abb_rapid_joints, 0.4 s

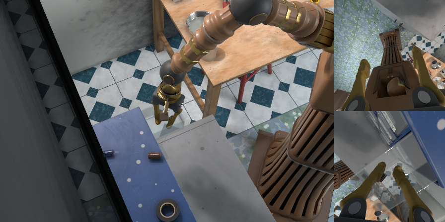R joints 146 30 -46 106 44 -26 -86, 353 -581 252, 26 -3 -96, -9 -100 1, 20. L joints 129 5 88 88 128 93 -97, 361 -51 508, 0 1 -100, 0 -100 -1, 100. Torso joints 618. Camera 900 -374 1430, -44 -16 -88, -34 94 0
T_ROB_R: MoveAbsJ [146.3,30.1,-45.6,105.6,44.0,-25.8,-86.2], vmax, fine, tool0;
T_ROB_R: g_MoveTo 19.5;
T_ROB_L: MoveAbsJ [129.0,5.1,87.7,87.7,127.7,93.1,-97.3], vmax, fine, tool0;
T_ROB_L: g_MoveTo 100.0;
Set_torso [618.2];

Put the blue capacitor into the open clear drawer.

T_ROB_R: MoveAbsJ [149.7,24.0,-49.9,106.2,42.6,-32.2,-81.7], vmax, fine, tool0;
T_ROB_L: MoveAbsJ [129.0,5.3,87.7,87.8,127.7,93.1,-97.3], vmax, fine, tool0;
